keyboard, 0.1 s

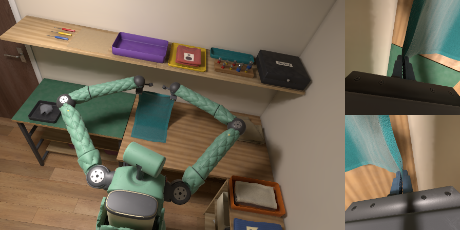R 187 1228 1338, 5 86 51, 9 -51 85, 4. L -75 1226 1364, 6 86 51, -9 51 -85, 4. Base. Camera 1547, 11 73 68, 99 -15 0

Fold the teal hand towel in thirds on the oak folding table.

R> d2 f12 w11 k1 x2 L> d1 f11 w11 k1 x2
